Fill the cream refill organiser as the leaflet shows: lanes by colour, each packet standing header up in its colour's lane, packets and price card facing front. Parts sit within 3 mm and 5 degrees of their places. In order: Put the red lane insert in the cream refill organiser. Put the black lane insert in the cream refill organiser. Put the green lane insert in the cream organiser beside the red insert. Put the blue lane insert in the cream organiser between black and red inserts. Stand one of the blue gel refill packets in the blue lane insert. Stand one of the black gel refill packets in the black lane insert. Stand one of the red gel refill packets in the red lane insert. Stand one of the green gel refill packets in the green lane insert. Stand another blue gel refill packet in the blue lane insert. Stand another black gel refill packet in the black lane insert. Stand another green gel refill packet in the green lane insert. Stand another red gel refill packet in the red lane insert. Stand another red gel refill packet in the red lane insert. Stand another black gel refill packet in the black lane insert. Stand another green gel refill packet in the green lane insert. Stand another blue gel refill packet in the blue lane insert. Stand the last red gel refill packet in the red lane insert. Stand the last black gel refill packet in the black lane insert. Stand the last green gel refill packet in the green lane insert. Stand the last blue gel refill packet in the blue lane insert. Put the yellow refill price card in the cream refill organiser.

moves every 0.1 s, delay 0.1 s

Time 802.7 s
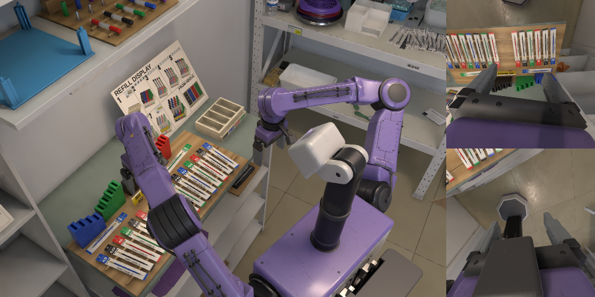C547 R532745470500600500572500569094e615695481 L439744444500600500428500431094e472680367

hold
B500500498
B500500492
B500500484
B500500475
B500500467
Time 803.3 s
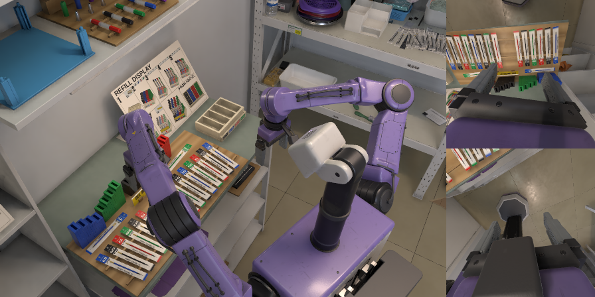C547 R535745471500600500574500567094e618695480 L441744447500600500426500433094e472680369

B500500460
R501500500 L501500501 B500500453
R501500500 L501500501 B500500446
B500500440
B500500435
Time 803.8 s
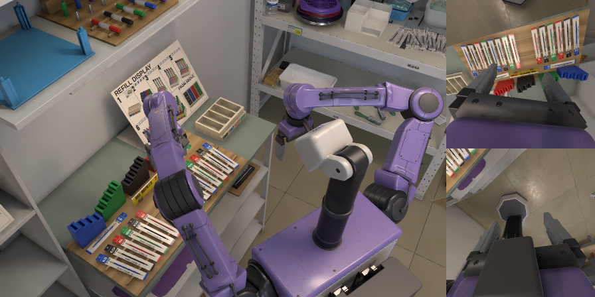C547 R553745475500600500585500553094e634695470 L456744468500600500415500447094e473680384

B500500430
R501500500 L501499500 B500500426
B500500422
L501500500 B500500419
R501499499 B500500417
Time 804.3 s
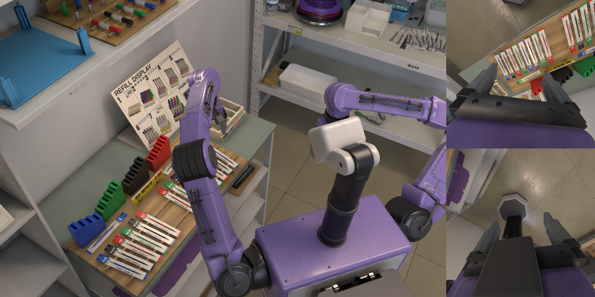C547 R582745474500600500596500528094e659695448 L487744494500600500404500472094e481681408

B500500416
B500500416
B500500416
B500500417
B500500419
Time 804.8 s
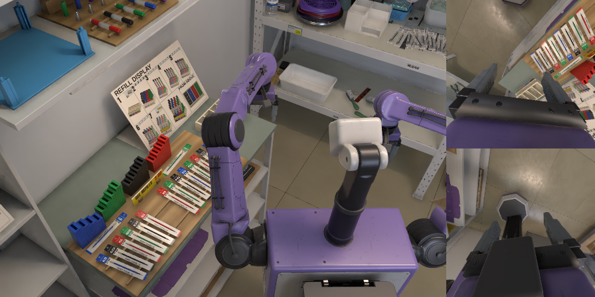C547 R614745463500600500600500497094e678695415 L530744512500600500400500503094e497681432

B500500422
B500500426
B500500430
R499500500 B500500435
B500500441
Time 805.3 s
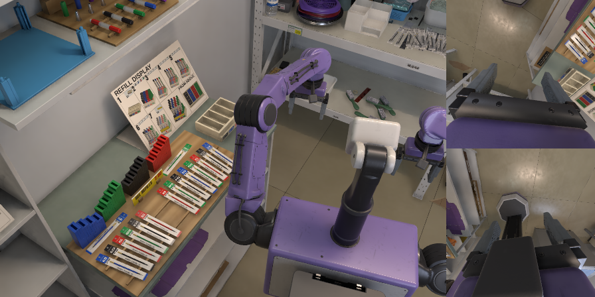C547 R638745446500600500595500470094e687695381 L570744516500600500405500530094e517681449

B500500447
B500500454
L498500500 B500500461
B500500469
R499500501 B500500476
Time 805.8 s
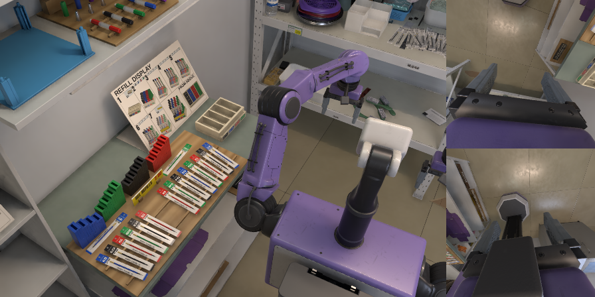C547 R650745432500600500588500453094e687695358 L596744512500600500412500547094e533681456

B500500484
R499500501 L498499501 B500500492
B504500501
B514500509
B527500517
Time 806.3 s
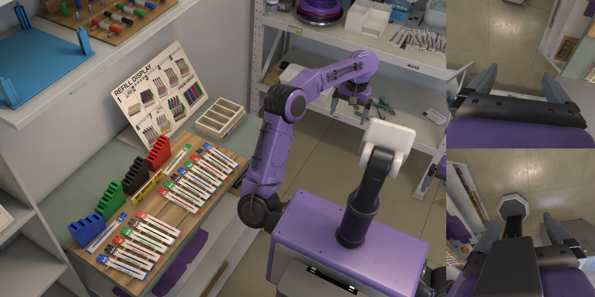C547 R653745430500600500587500450094e686695352 L601744512500600500413500550094e538680458

B539501523
R502502507 L502504506 B549501530
B556502533
B561502536
B564502538
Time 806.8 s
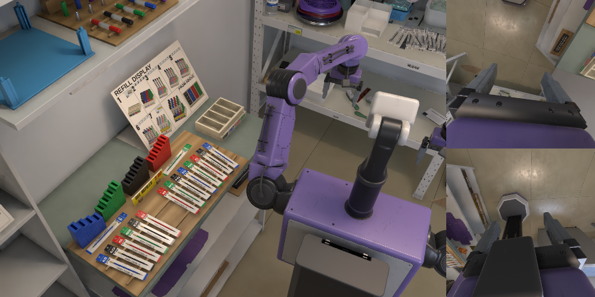C547 R658745461500600500591500459094e697695383 L598744537500600500409500541094e539680474

B564502537
B561502536
B556502533
B548502528
B537501521
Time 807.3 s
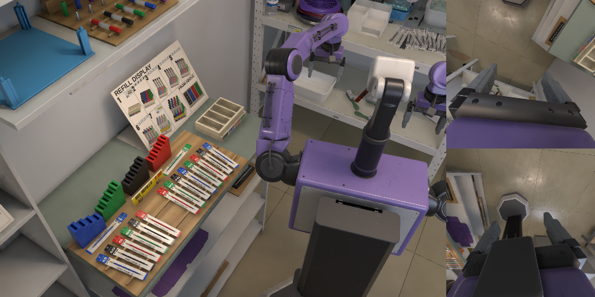C547 R659745502500600500596500472094e709695430 L590745569500600500404500528094e540680499

B525501513
R500498495 L501497495 B512500506
hold
hold
R500499497
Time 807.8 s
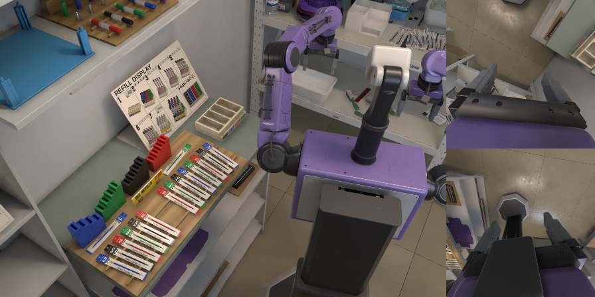C547 R659745512500600500597500475094e711695447 L587744578500600500403500525094e540680508

L499501501
hold
hold
hold
hold
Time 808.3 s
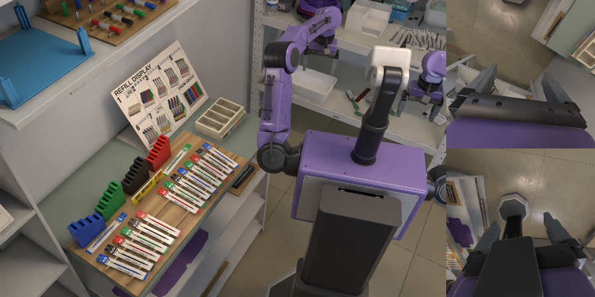C547 R659745512500600500597500475094e712695447 L587744578500600500403500525094e540680508

hold
hold
hold
L501501500500500499500
L507503498499500497500
